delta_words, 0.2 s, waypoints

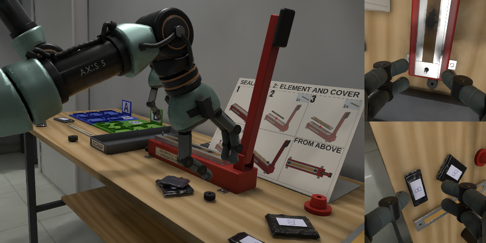R 69 176 530, 42 88 20, 75 -47 47, 36, tips 0 -27 146, 12 26 147, -12 26 147. L -45 175 1007, 16 98 8, -72 17 -67, 36, tips 0 27 145, 12 -26 146, -12 -26 146. Base. Camera 324, 1 19 98, 100 -4 0

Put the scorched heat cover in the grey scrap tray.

R down 1 tipleft 1 close 1t500500500i500500501m500500501 L right 0 tipaway 0 open 1t500501500i500499500m500499500 B505507447
